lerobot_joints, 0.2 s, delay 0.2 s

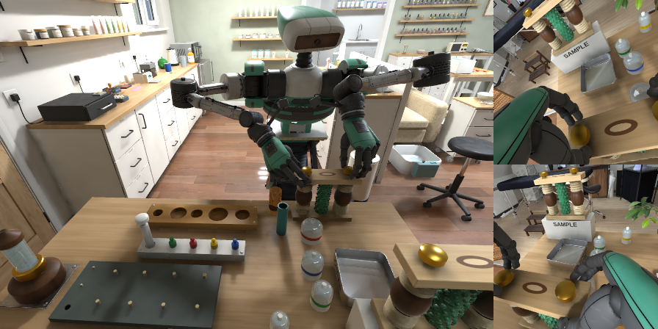R joints 103 60 -99 116 70 -32 84, 534 -62 151, 1 70 -71, 100 -1 1, 52, tips 15 13 124, 24 80 125, 7 80 125, -10 43 56, -22 42 51. L joints 119 33 -102 105 71 -83 90, 537 64 172, 0 -2 -100, -97 -26 0, 38, tips 15 -21 124, 24 -73 125, 6 -73 125, -10 -41 65, -21 -40 59. Torso joints 236. Base. Camera 1111 -194 530, -86 -4 -51, -3 100 -2
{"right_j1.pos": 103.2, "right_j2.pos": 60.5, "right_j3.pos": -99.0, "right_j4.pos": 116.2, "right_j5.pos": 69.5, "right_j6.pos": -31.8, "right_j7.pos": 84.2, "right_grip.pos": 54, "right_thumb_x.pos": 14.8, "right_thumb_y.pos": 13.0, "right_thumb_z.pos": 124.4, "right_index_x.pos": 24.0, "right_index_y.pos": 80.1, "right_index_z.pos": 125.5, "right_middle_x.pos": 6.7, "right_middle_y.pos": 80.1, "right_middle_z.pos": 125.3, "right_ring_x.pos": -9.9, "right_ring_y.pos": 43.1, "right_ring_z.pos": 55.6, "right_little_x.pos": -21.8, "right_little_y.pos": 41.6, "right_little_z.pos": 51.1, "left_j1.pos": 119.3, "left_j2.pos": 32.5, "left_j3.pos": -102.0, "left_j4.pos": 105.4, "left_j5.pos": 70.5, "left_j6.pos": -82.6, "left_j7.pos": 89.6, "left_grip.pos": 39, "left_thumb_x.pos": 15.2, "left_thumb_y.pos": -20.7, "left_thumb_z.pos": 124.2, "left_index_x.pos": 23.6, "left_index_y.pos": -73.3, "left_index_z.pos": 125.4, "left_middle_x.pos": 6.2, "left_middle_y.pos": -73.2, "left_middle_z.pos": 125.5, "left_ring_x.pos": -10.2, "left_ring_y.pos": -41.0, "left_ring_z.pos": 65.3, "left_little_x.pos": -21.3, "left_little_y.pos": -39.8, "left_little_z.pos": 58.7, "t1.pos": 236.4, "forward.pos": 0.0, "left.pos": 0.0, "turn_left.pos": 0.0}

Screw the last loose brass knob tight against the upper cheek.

{"right_j1.pos": 103.2, "right_j2.pos": 60.6, "right_j3.pos": -99.0, "right_j4.pos": 116.3, "right_j5.pos": 69.6, "right_j6.pos": -31.6, "right_j7.pos": 84.0, "right_grip.pos": 39, "right_thumb_x.pos": 15.7, "right_thumb_y.pos": 43.6, "right_thumb_z.pos": 117.5, "right_index_x.pos": 23.0, "right_index_y.pos": 65.9, "right_index_z.pos": 123.5, "right_middle_x.pos": 6.1, "right_middle_y.pos": 64.9, "right_middle_z.pos": 121.8, "right_ring_x.pos": -10.1, "right_ring_y.pos": 43.0, "right_ring_z.pos": 55.6, "right_little_x.pos": -21.2, "right_little_y.pos": 40.8, "right_little_z.pos": 51.8, "left_j1.pos": 121.3, "left_j2.pos": 14.0, "left_j3.pos": -107.1, "left_j4.pos": 85.2, "left_j5.pos": 85.8, "left_j6.pos": -105.4, "left_j7.pos": 129.1, "left_grip.pos": 39, "left_thumb_x.pos": 15.3, "left_thumb_y.pos": -20.5, "left_thumb_z.pos": 124.2, "left_index_x.pos": 23.6, "left_index_y.pos": -73.3, "left_index_z.pos": 125.4, "left_middle_x.pos": 6.1, "left_middle_y.pos": -73.1, "left_middle_z.pos": 125.5, "left_ring_x.pos": -10.2, "left_ring_y.pos": -40.2, "left_ring_z.pos": 65.6, "left_little_x.pos": -21.3, "left_little_y.pos": -38.8, "left_little_z.pos": 59.7, "t1.pos": 236.5, "forward.pos": 0.1, "left.pos": -0.2, "turn_left.pos": 0.0}
